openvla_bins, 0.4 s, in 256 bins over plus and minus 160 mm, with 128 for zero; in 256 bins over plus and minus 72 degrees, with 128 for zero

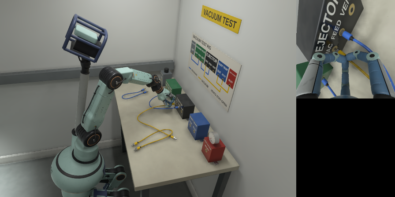R 169 42 1516, 57 64 52, -81 55 21, 1, tips 0 -6 128, 10 4 133, -9 4 133. Base. Camera 911, 2 -84 -55

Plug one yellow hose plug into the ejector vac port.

141 127 131 128 128 128 0 128 128 128 128 128 128 128 128 128 128 128 128
